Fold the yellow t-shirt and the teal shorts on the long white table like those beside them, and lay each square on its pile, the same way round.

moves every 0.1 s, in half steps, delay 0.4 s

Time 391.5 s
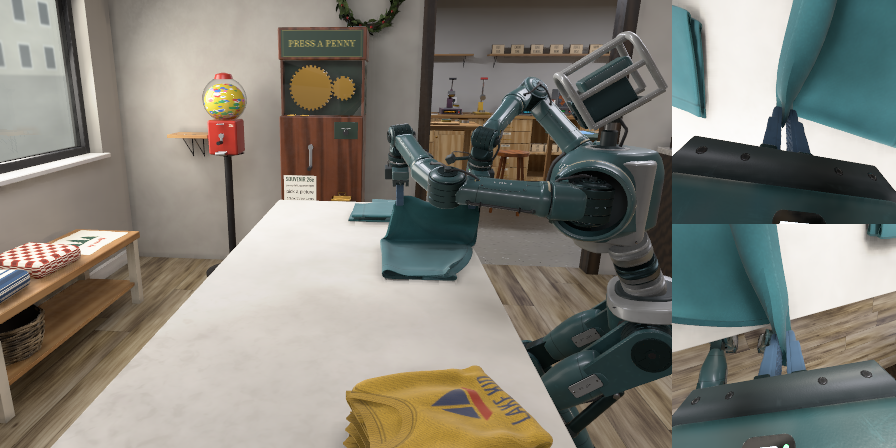C516 R604593622497597526507474596008e653510657 L550592625507597525493525404008e566561542

R499500508 L502500507 B498504499
R500500504 L500500504 B499503500
B499502500
R499500502500498500500 L499500502
hold
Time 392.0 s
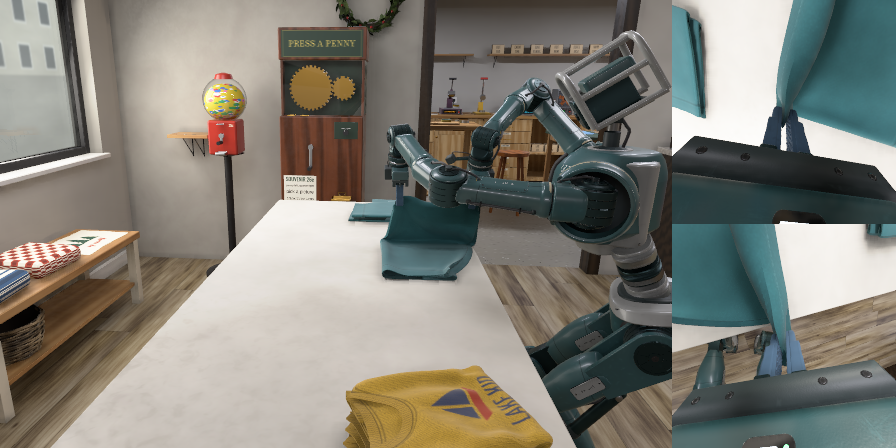C516 R604593621497597526507474596008e655511656 L550592625507597525493525404008e567561542

hold
hold
hold
hold
hold
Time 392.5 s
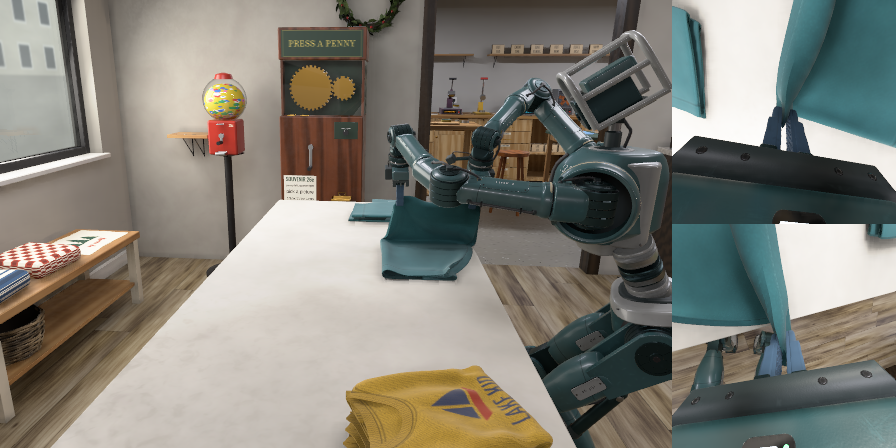C516 R604593621497597526507474596008e655511655 L551592625507597525493526404008e567561542

R499502491503500499500 L499504491503500499500
R500506483504500500500 L498506482504500500500
R499510476506500500500 L497510475507500498500
R499512474508500501500 L497510473509500499500
R498514471511500500500 L498516471509500499500
R499518470511500500500 L499518470511500500500
R499522470511500500500 L497522469511500498500
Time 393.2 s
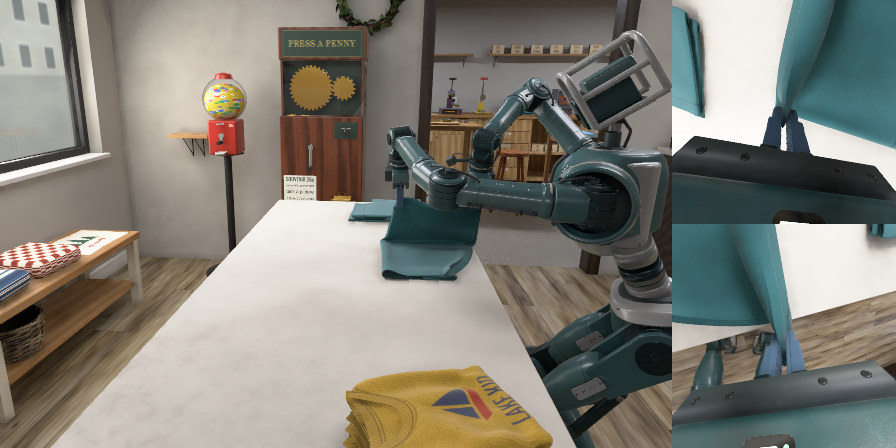C516 R604594619497596528507472596008e654510653 L550593622507596527493528404008e566562539

R499526470511500500500 L497526469511500498500
R499530470511500498500 L498532467511500498500
R497534469513500499500 L498534467513500499500
R498536467513500501500 L498536467513500499500
R500536468513500501500 L500536468511500498500
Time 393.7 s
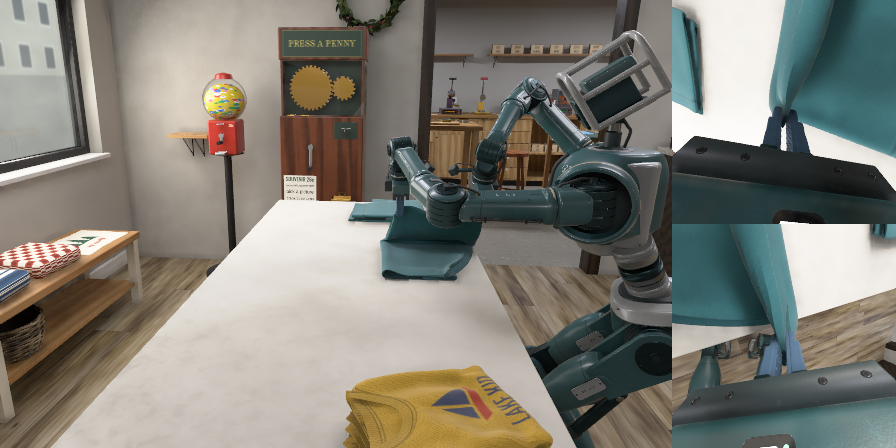C516 R603598611497593537507463593008e646510642 L550598614508593537493537407008e563568526

R501534470511500500500 L499536470511500500500
R498532471509500499500e471528459 L498534471511500500500
R497530473509500499500e468538473 L498532471509500499500
R497528473509500499500e467544481 L497528473509500499500
R499524476509500499500e469544486 L499526476509500499500
